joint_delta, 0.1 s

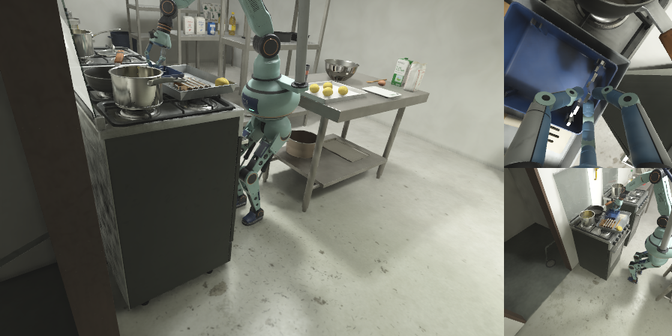R joints 16 18 103 24 34 49, 529 -109 983, 35 9 -93, 14 -99 -4, 14, tips 0 -16 146, 13 9 146, -11 7 145. Torso joints 247. Base. Camera 1078 1317 1314, -56 -67 -49, -80 60 10

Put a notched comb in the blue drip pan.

R501494498498509503513t500496500i503502501m490505503 B500500500
